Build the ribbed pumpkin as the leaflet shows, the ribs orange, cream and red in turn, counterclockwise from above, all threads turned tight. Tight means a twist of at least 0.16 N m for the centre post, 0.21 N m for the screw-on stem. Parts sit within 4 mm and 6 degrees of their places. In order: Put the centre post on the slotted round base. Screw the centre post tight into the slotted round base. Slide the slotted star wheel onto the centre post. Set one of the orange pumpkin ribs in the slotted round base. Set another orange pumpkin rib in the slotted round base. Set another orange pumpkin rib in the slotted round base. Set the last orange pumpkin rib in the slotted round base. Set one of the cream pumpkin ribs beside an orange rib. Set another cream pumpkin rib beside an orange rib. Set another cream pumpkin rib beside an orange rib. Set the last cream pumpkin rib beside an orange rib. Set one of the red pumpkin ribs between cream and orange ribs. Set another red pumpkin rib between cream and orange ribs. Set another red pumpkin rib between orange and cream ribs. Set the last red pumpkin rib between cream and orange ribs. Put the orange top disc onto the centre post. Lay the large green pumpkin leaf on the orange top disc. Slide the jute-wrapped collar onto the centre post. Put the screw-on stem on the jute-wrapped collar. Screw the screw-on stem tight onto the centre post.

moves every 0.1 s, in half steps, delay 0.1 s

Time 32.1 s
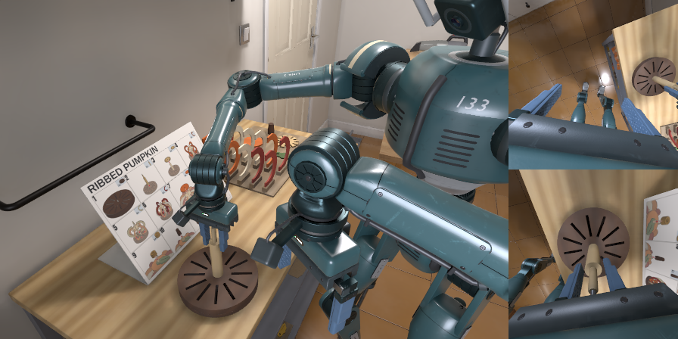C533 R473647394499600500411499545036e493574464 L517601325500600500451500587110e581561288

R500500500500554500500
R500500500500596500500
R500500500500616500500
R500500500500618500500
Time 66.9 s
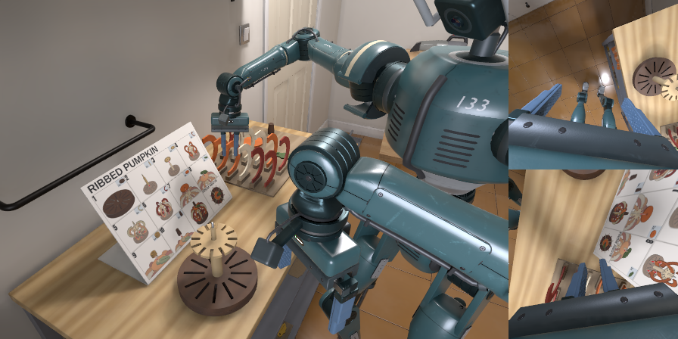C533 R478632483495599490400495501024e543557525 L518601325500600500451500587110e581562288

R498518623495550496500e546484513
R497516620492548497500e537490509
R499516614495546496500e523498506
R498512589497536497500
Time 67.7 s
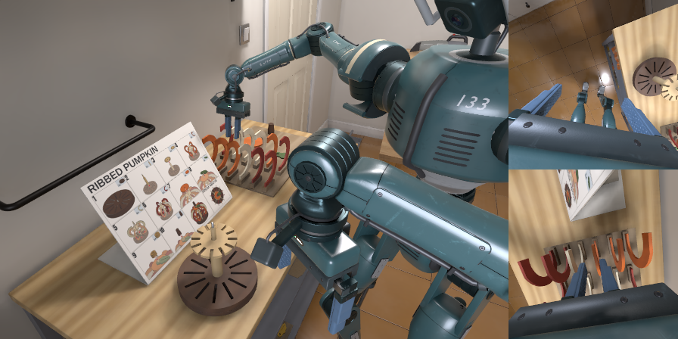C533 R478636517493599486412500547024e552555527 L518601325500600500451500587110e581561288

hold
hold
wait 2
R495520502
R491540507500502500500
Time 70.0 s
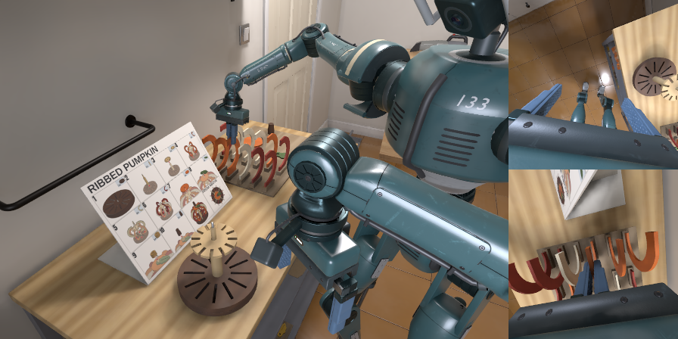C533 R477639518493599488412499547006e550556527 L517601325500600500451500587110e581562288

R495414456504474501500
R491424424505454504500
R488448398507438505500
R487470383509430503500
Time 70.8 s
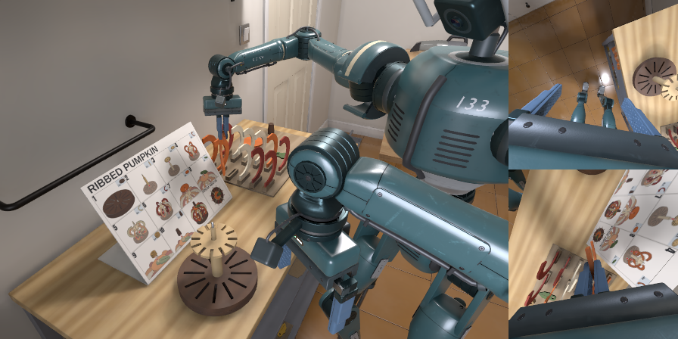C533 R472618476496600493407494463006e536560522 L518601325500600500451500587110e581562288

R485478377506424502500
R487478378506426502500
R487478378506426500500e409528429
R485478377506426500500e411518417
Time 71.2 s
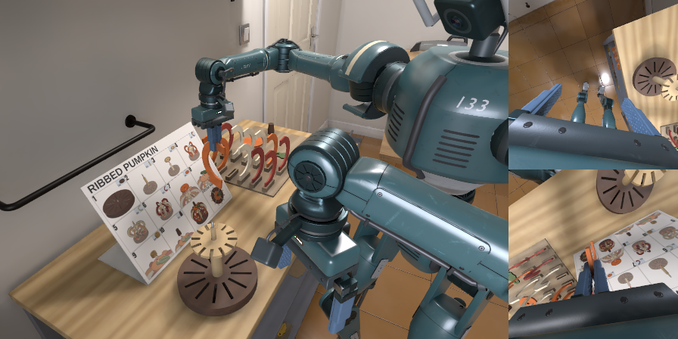C533 R469613450499600497442497418006e516567509 L518601325500600500451500587110e581562288

R485478377504426499500
R487480378503426499500
R487480378503426497500
R485478377503426497500
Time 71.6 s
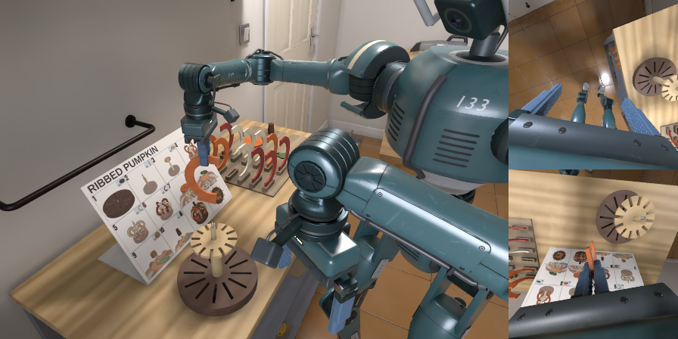C533 R466609423501600501495501400006e500569487 L517601325500600500451500587110e581562288

R486478376503424497500
R487478376503424497500e462474376
R487478376501424496500e474462378
R485480377499426496500e487468372
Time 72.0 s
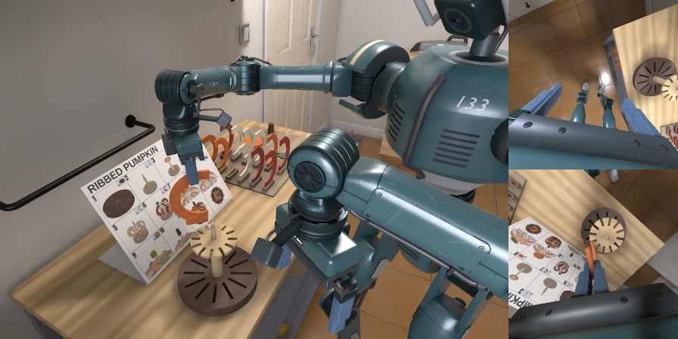C533 R462604396503600505549503413006e491564460 L517601325500600500451500587110e581562288

R485488384500430494500e500476370
R487502395499436496500
R492542423499452497500
R496582454499472497500
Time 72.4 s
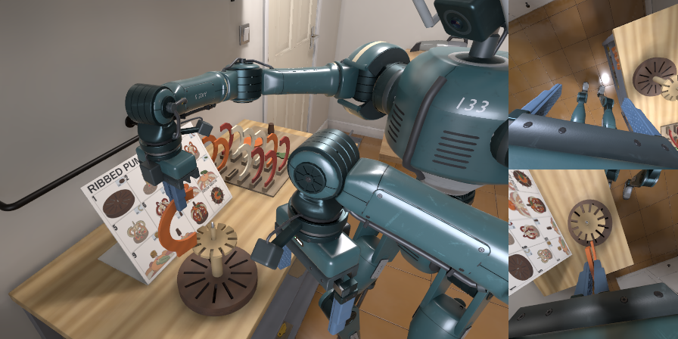C533 R460605374505600508583501444006e493562436 L518601325500600500451500587110e581562288

R497610484501488498500
R502612501503496497500
R509598512508500495500
R514582516511500493500
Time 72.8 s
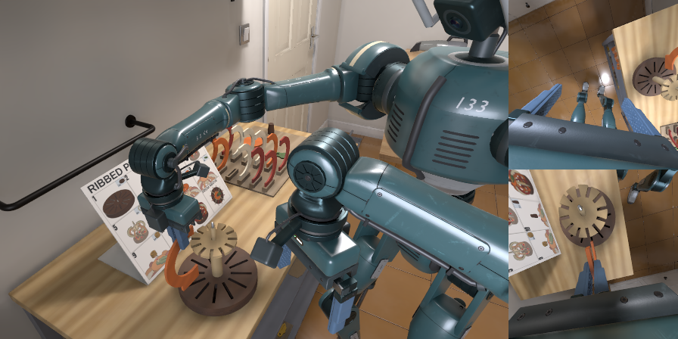C533 R460628373507599512586500449006e494572432 L517601325500600500451500587110e581562288

R512564515511500493500
R510546512511500493500
R506524506
hold
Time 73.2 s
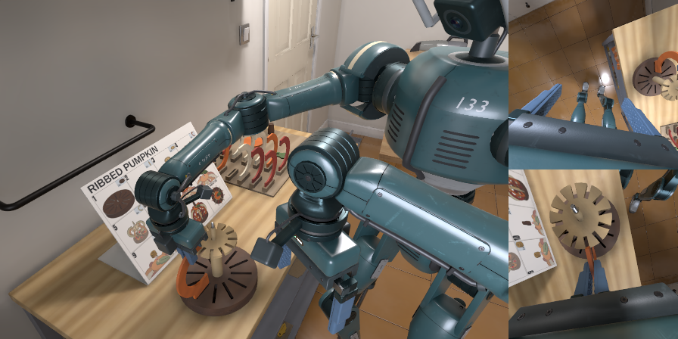C533 R463638376512598519586500449006e495577429 L517601325500600500451500587110e581562288

R500500500
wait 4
R500504506
R498506510
R497508514
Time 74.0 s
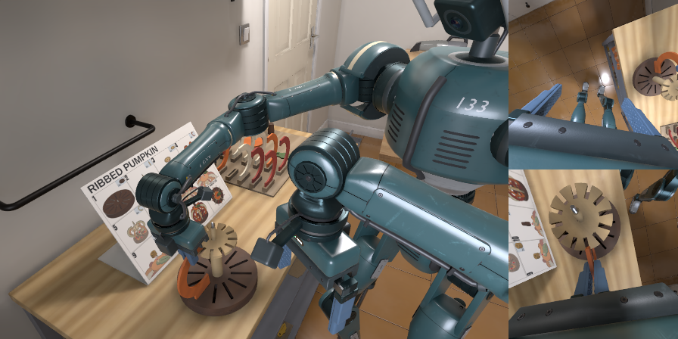C533 R463639377511598518586500449006e495577430 L517601325500600500451500587110e581562288

R498508512
R499508508
R499506502
R500504500
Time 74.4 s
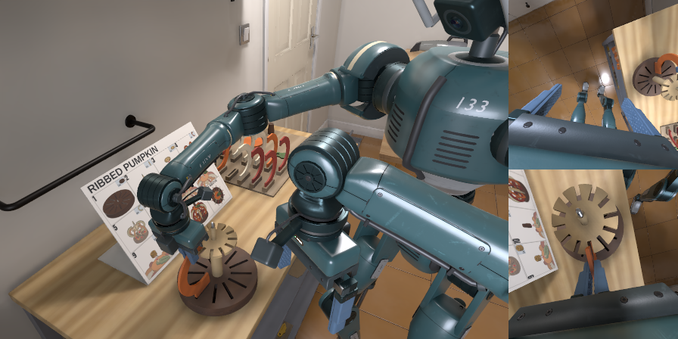C533 R462641379511598518586500449006e495578432 L517601325500600500451500587110e581562288

R501504498
hold
hold
R503502499
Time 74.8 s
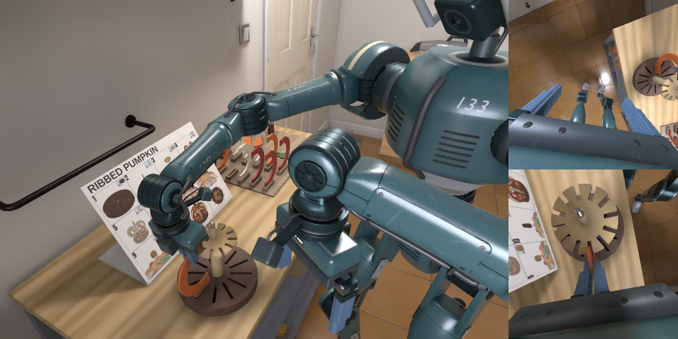C533 R462641379511598519586500449006e495578432 L518601325500600500451500587110e581562288

R505500498
R505500498
hold
hold
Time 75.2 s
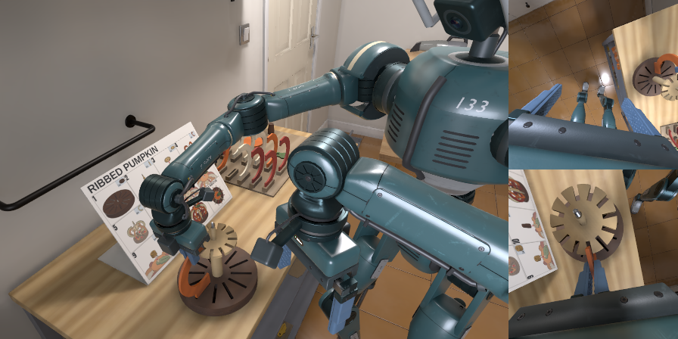C533 R463641378511598519586500449006e495578432 L517601325500600500451500587110e581562288

R500502500
R498504499
R497504501
hold
hold
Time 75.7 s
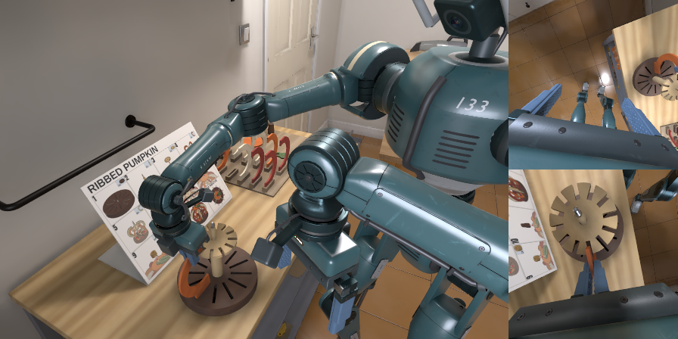C533 R462641378511598519586500449006e495578432 L517601325500600500451500587110e581562288

hold
R499498497
R499500496
hold
R503504499
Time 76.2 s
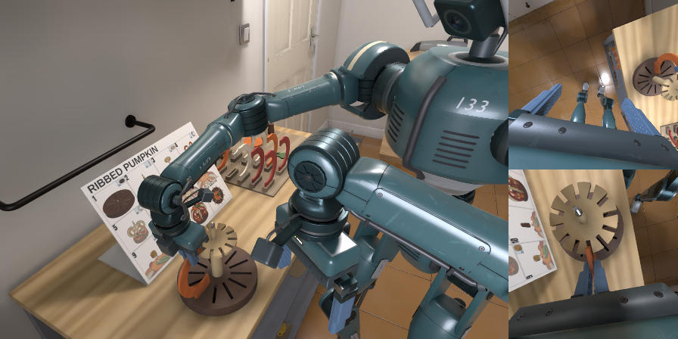C533 R462641378511598519586500449006e495578431 L517601325500600500451500587110e581562288

R503506499
R500506500
R502506501498500499500
R503508503496502501500
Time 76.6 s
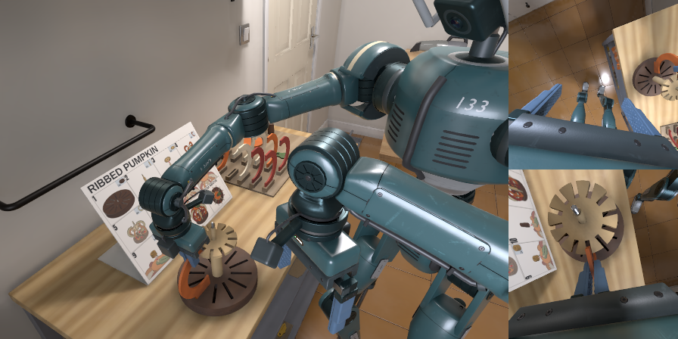C533 R462642378511598519586500449006e495579431 L517601325500600500451500587110e581562288

R503510503495500502500
R502510505495500502500
R502510505495500502500
R502508505495500502500
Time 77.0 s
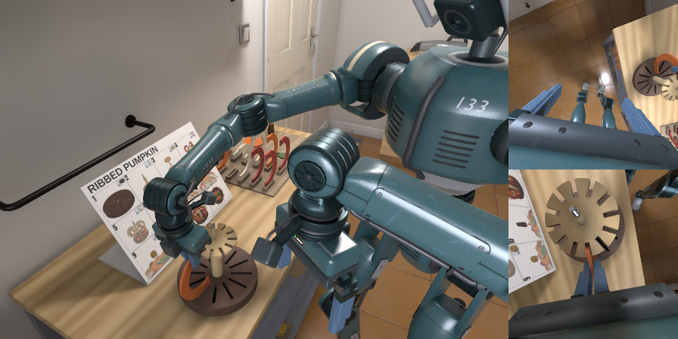C533 R463644379509598515586500449006e494580436 L517601325500600500451500587110e581562288

R502506505497500503500
hold
hold
hold
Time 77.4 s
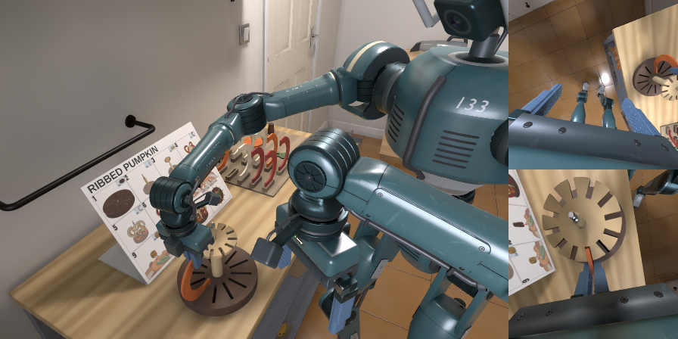C533 R463645380507599513586501449006e494581438 L518601325500600500451500587110e581562288

R500500500500500500518
hold
hold
hold
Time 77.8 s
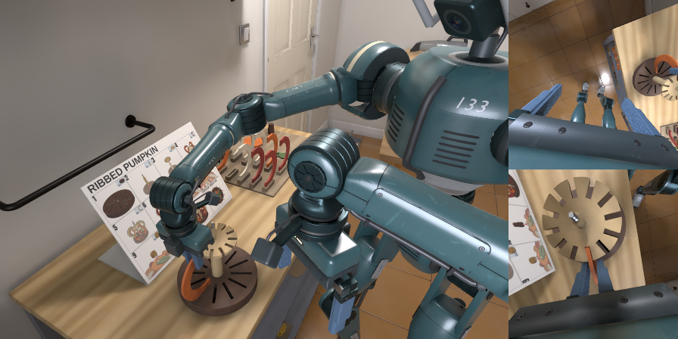C533 R463645380508599513586500449023e494581438 L517601325500600500451500587110e581562288

hold
hold
R500490500
R498472499
R497452501
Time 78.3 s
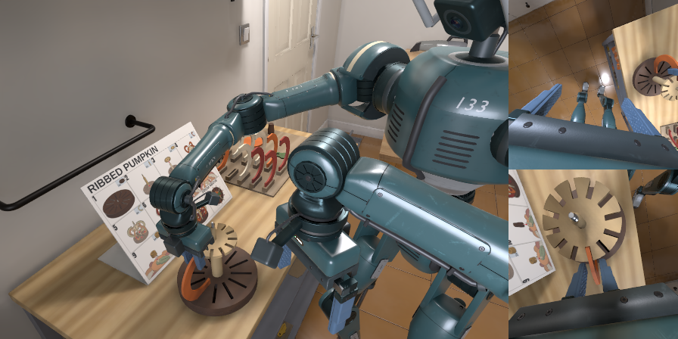C533 R463644380508599514586500449024e494579438 L517601325500600500451500587110e581562288

R499436502502502501500
R500422517501510503500
R502416541501524504500
R501434575500544506500
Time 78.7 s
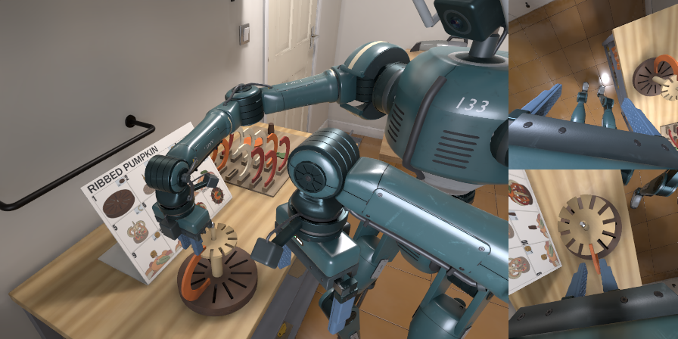C533 R463629382507599513583502444024e492572445 L517601325500600500451500587110e581562288

R500470604498564510500
R501498621498574510500
R500508628497578509500
R502508628497580508500
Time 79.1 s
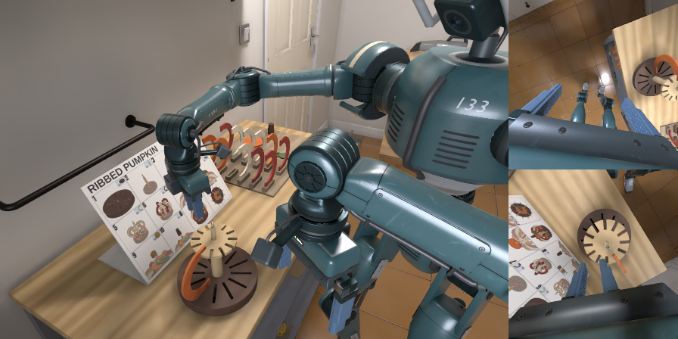C533 R464623405504600509548506412024e494572472 L517601325500600500451500587110e581562288

R502508628497580508500
R501508626497580508500
R500508628496580505500
R500508628496580505500
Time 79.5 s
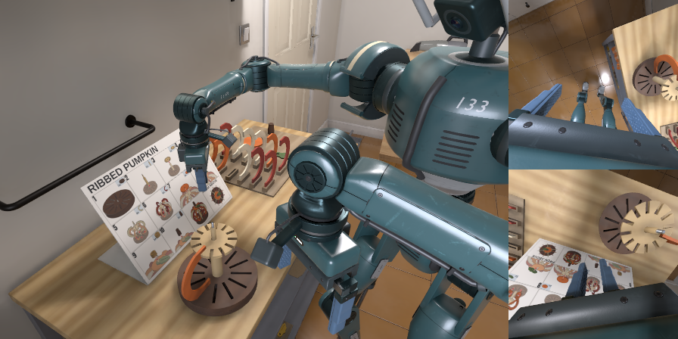C533 R464625433502600504489504401024e506571496 L517601325500600500451500587110e581562288

R500508628494578504500
R501508626495578502500
R501506626493578502500
R500508628493580502500
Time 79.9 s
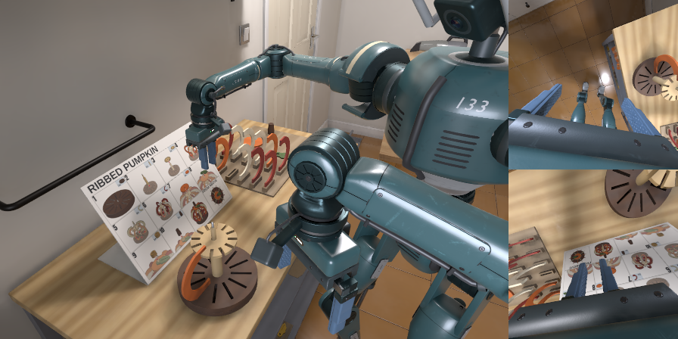C533 R465627460499600499435499424024e522566514 L518601325500600500451500587110e581562288

R500508628494580500500
R501508626492578499500
R499508627492578499500
R500508628491578497500
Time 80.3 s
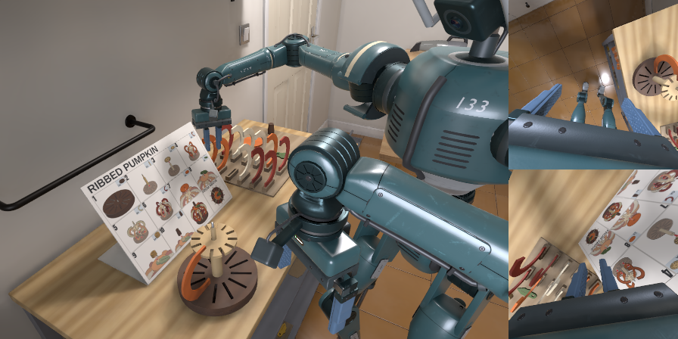C533 R465629488496600493404495474024e536560522 L517601325500600500451500587110e581562288

R500506628491578497500
R501508621491574497500e526496511
R499510608491566495500
R499518580493548495500
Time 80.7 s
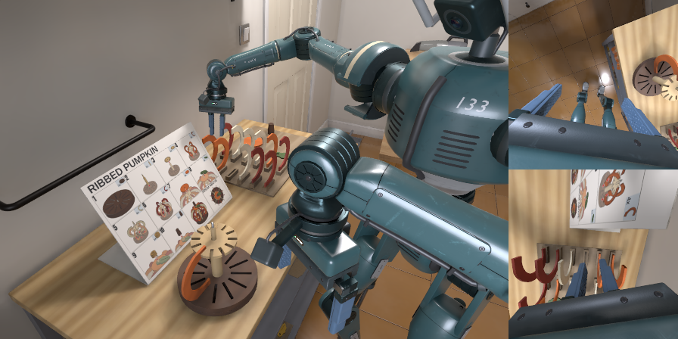C533 R465630515494599488405498530024e542558524 L518600325500600500451500587110e581562288

R501532545497528497500
R500530517
R501514504500502500500
hold
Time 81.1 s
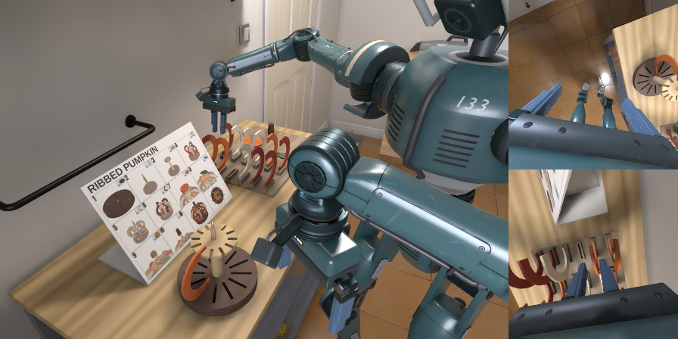C533 R465636524493599487412501547024e540559524 L517601325500600500451500587110e581562288

hold
hold
hold
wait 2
R500522500
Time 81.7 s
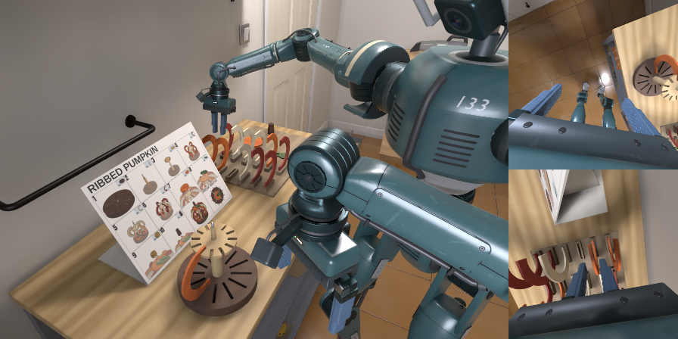C533 R465635524493599487412500547024e540559524 L517601325500600500451500587110e581562288

R503544499502502501500
R501554498
R500548500
R499530502
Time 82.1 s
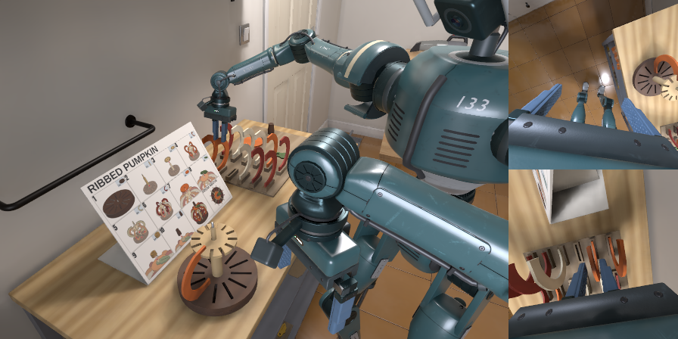C533 R466645524493599488412500548024e537560523 L517601325500600500451500587110e581562288

hold
R500500500
hold
R500500500500500500476
hold
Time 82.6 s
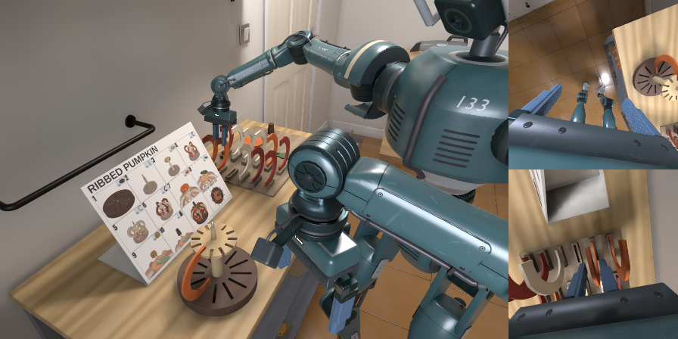C533 R466647524493599488412500548023e537561523 L517601325500600500451500587110e581562288

hold
hold
hold
hold
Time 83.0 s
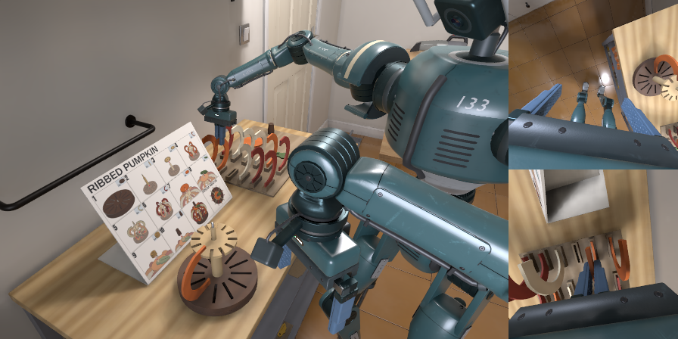C533 R466647524493599488412500548006e537561523 L517601325500600500451500587110e581562288

R500496500
R500482500
R501462498500498500500
R502440494500494500500
R506428483501486503500
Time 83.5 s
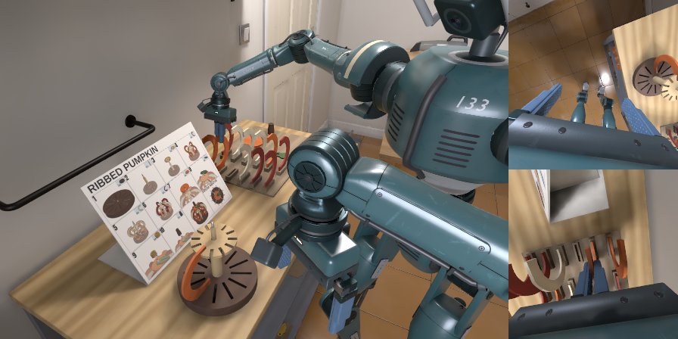C533 R466641524493599488412500547006e540559524 L517601325500600500451500587110e581562288

R518440457504466506500e536490513
R529464432506444506500
R535484415508428507500
R537494405507420509500
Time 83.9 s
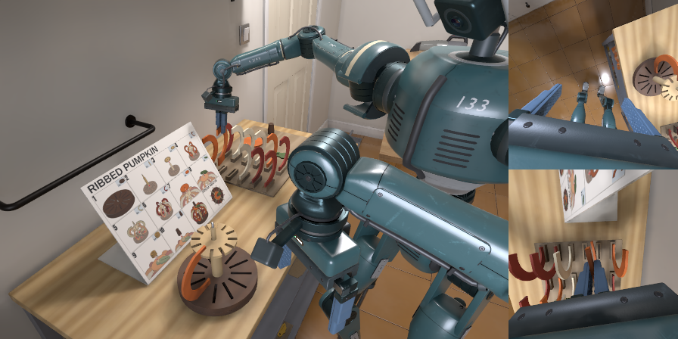C533 R470630513493599489402495518006e547556526 L518601325500600500451500587110e581562288

R537496403507418509500
R537496403508418507500e504502501
R534496406508418507500e496510501
R532496405508418507500
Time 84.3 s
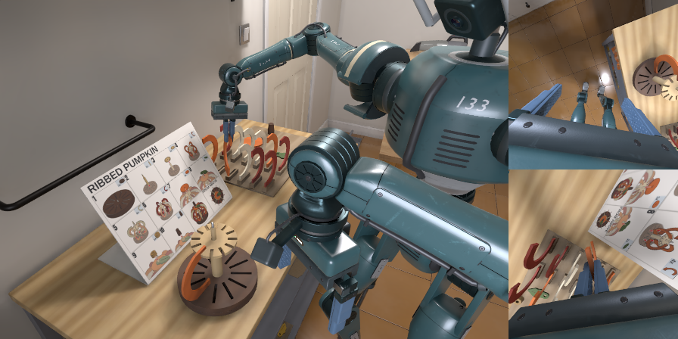C533 R478629492492599491410489457006e548556526 L518601325500600500451500587110e581561288

R530496407508418507500
R529496408509418505500
R526496410509418505500
R524496411509418505500
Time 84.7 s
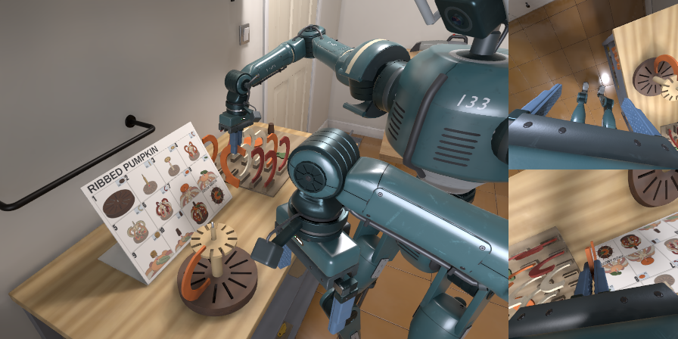C533 R484628472492599494453491412006e541558524 L518601325500600500451500587110e581561288

R522496410509418503500
R521496412509418503500
R521496414508418503500
R521496414508418503500
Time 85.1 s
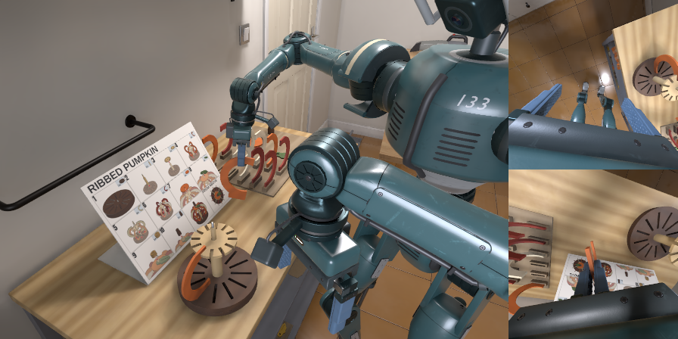C533 R488628452492600497514498401006e528563518 L517601325500600500451500587110e581561288

R519496413508418503500
R517496412508418503500
R517496412508418503500
R516496414508418501500
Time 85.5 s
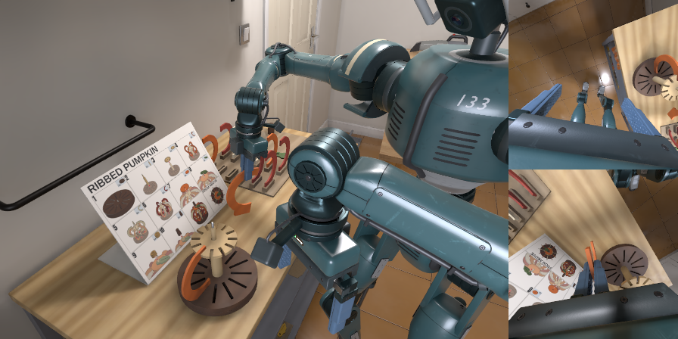C533 R492627433492600498569504427006e512570505 L517601325500600500451500587110e581561288

R514494416508418501500e438518420
R511494417508418501500
R508496418508418501500
R506496419509418499500
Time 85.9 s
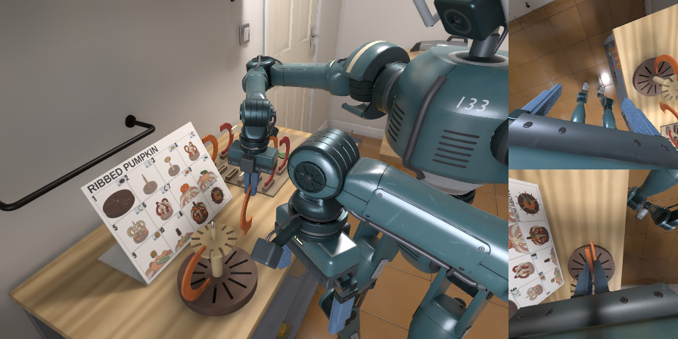C533 R495626415492600501598508481006e500574487 L517601325500600500451500587110e581562288

R503496422509418499500
R503496422509418499500
R500496423507416498500
R498496423507418498500
